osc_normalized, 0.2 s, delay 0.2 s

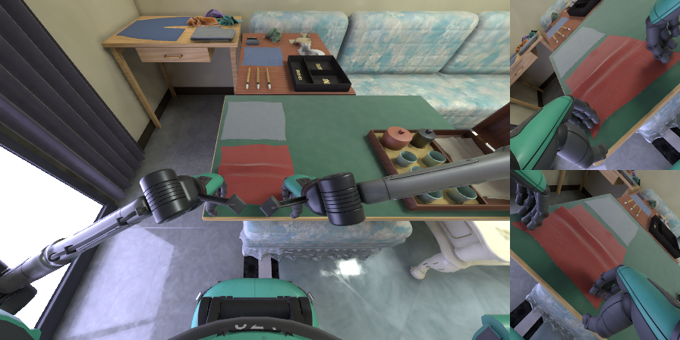R 364 -97 784, -10 -1 -99, 98 17 -10, 34, tips 15 22 124, 21 69 125, 4 73 125, -12 72 122, -28 75 109. L 369 101 785, -10 1 -100, -98 17 10, 35, tips 15 -22 124, 21 -72 125, 5 -71 125, -13 -73 122, -27 -75 109. Base. Head 0 42. Camera 169 0 1215, 59 0 -81, 0 -100 0

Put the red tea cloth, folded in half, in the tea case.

[0.102, 0.005, 0.037, 0.000, -0.027, 0.000, 0.27, 0.000, 0.000, 0.000, 0.000, 0.000, 0.000, 0.000, 0.000, 0.000, 0.000, 0.000, 0.000, 0.000, 0.000, 0.000, 0.106, -0.005, 0.036, 0.000, -0.027, 0.000, 0.26, 0.000, 0.000, 0.000, 0.000, 0.000, 0.000, 0.000, 0.000, 0.000, 0.000, 0.000, 0.000, 0.000, 0.000, 0.000, 0.000, 0.000, 0.000, 0.000, 0.000]
